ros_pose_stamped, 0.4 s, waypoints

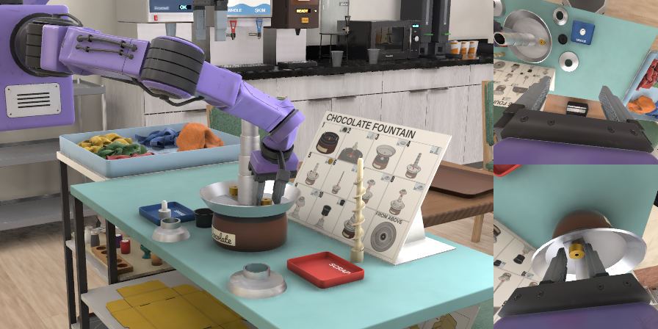R 499 -326 117, 9 40 -91, -98 21 0, 36. L 535 -11 462, 0 0 -100, 0 100 0, 94. Base. Camera -310 -1543 537, 51 83 -23, 85 -53 0
right_pose: {position: {x: 0.4988, y: -0.3265, z: 0.1166}, orientation: {x: -0.613, y: 0.762, z: 0.132, w: 0.164}}
right_gripper: {position: 0.0362}
left_pose: {position: {x: 0.5347, y: -0.0111, z: 0.4623}, orientation: {x: 0.000, y: -1.000, z: 0.000, w: 0.000}}
left_gripper: {position: 0.0940}
base: {forward: 0.0000, left: 0.0000, turn_left: 0.000}

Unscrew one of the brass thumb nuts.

right_pose: {position: {x: 0.4994, y: -0.3263, z: 0.1182}, orientation: {x: -0.198, y: 0.956, z: 0.044, w: 0.214}}
left_pose: {position: {x: 0.5343, y: -0.0116, z: 0.4615}, orientation: {x: 0.000, y: -1.000, z: 0.000, w: 0.000}}
